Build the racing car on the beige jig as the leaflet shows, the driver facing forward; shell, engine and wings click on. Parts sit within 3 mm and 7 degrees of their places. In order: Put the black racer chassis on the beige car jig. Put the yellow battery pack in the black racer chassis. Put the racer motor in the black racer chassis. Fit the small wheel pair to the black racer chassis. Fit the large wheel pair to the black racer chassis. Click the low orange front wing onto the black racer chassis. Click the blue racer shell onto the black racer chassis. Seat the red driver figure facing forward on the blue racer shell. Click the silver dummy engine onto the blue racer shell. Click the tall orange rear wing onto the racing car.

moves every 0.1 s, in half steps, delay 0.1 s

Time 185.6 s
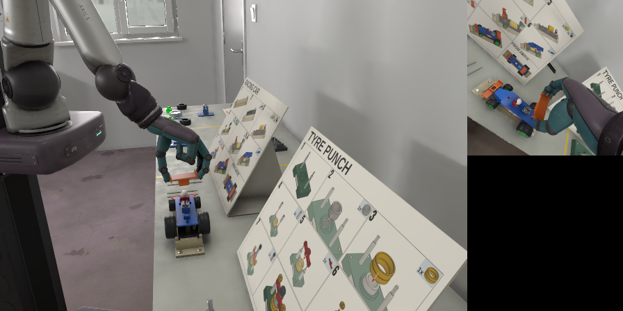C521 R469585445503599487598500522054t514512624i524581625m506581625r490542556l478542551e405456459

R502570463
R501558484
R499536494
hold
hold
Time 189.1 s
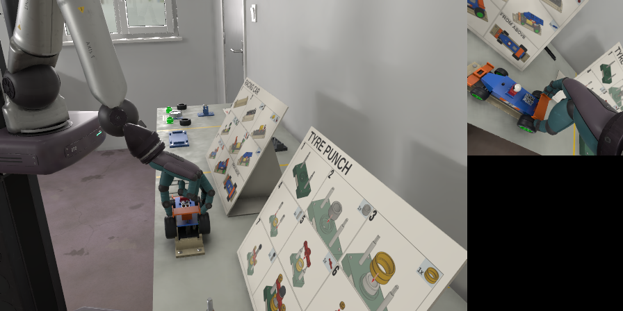C521 R470599440503599487599499517054t515512624i524581625m506581626r490543556l478542551e421464452

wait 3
R498502500
R498500500500500500500t501515498i499493499m500493499
R498498500t500505500i500498500m500498500
Rt500499500i500501500m500501500
Rt500497500i500503500m500503500
Rt500495500i500505500m500505500
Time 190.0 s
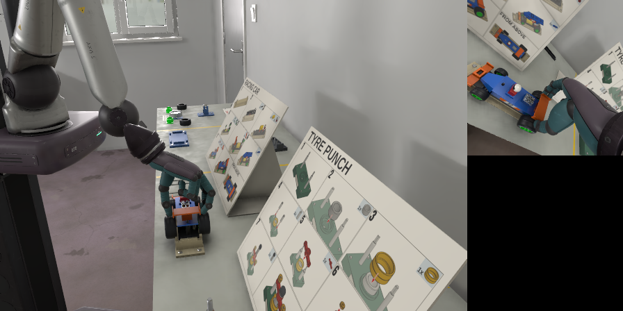C521 R470599440503599487599499517058t514510624i523582625m506583626r490543556l478542551e420464452

Rt501494500i500507500m500507500r500499502l500499502
Rt501496500i500505500m500505500r500498506l501498505
Ri500502500m500502500r500499504l500499504
Rr500499503
R498498500r500500502l500500502
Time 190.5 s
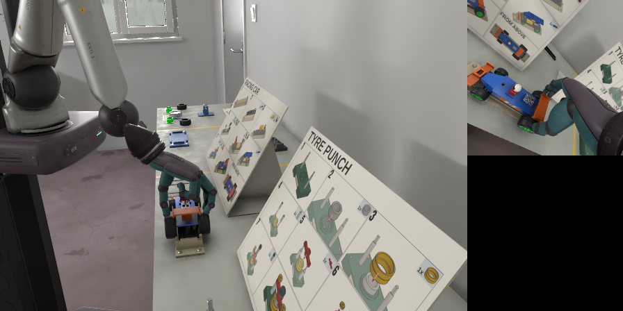C521 R470599440503599487599499517069t515505624i523588625m506589626r490541562l478540556e420464452

hold
Rr500500502
Rr500500502l500500502
Rt500501500r500500502
Rr500500502
Rl501500501
hold
R498488500r500499501l501499501
R498470498
R496442499
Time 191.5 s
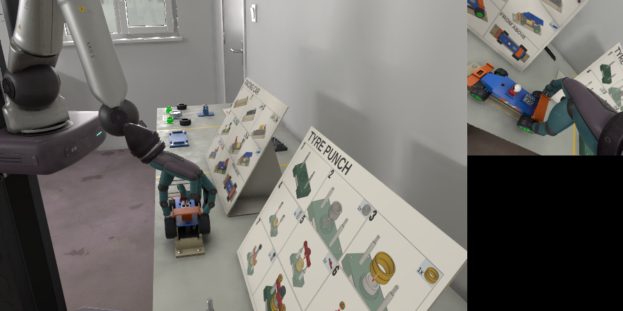C521 R470598440503599487599499517068t515505624i523588625m506589626r490540566l479539560e419463453

R492412500
R477390497
R458382493
R438390488
R430406488
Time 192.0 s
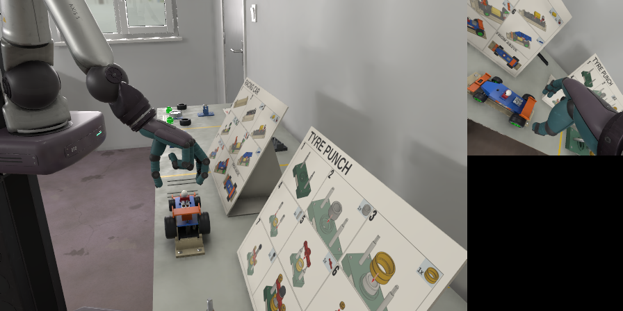C521 R465577439504599486599498517068t515505624i523588625m506589626r490540566l479539560e396453464

R434428489
R450452494
R466472495
R481486498
hold
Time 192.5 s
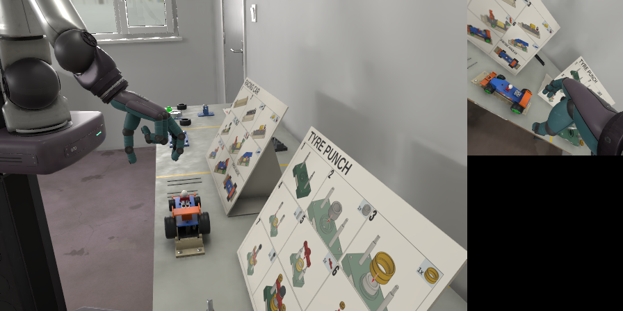C521 R456567438503599486599499517068t515505624i523588625m506588626r490540566l479539560e385450476

R496496499
hold
hold
hold
hold
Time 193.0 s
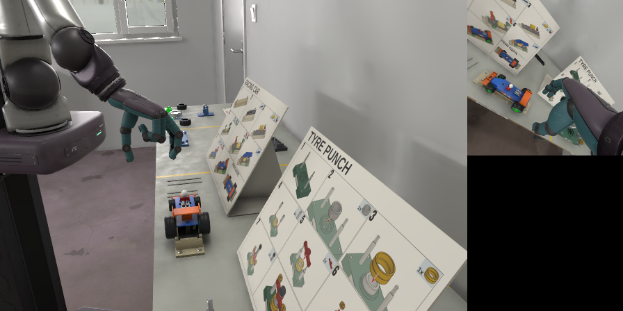C521 R455567438503599487599499517068t515505624i523588625m506588626r490540566l479539560e384450477

hold
hold
hold
hold
hold
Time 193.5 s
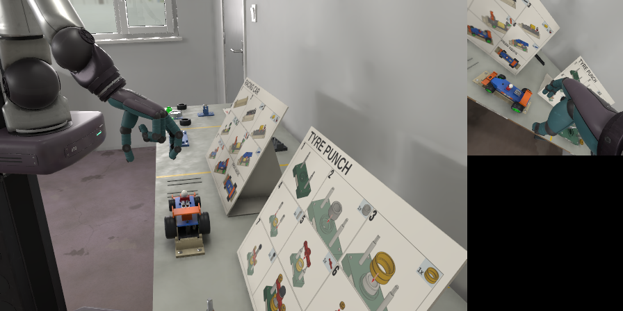C521 R455567438503599487599499517068t515505624i523588625m506588626r490540566l479539560e384450477

done
